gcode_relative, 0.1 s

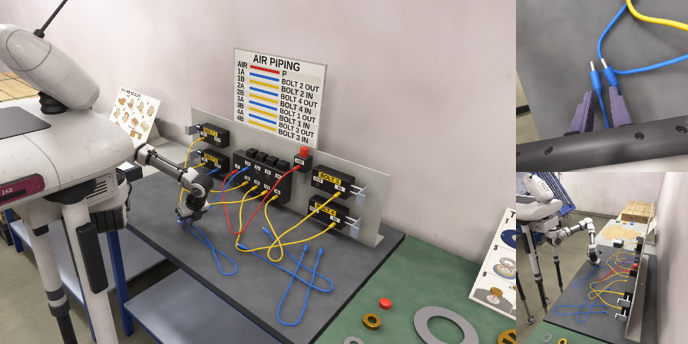R 585 97 870, -1 43 -90, 98 -16 -8, 22. Base. Camera -150 -853 1705, 69 57 -46, 65 -76 4

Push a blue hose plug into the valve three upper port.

G91 G1 X-0.3 Y4.2 Z-0.8 A-0.1 B-1.0 C0.1 S22.7
